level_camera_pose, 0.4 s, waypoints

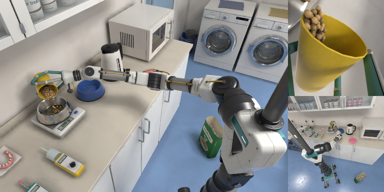R -567 671 810, -95 1 -31, -1 -100 0, 46, tips 0 -69 201, 11 6 199, 0 7 198. Base. Camera 1798, 1 68 73, 100 -1 0
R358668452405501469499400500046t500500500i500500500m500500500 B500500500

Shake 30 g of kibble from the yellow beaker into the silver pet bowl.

R357668455405501468499400500031t500518502i498493498m507484495
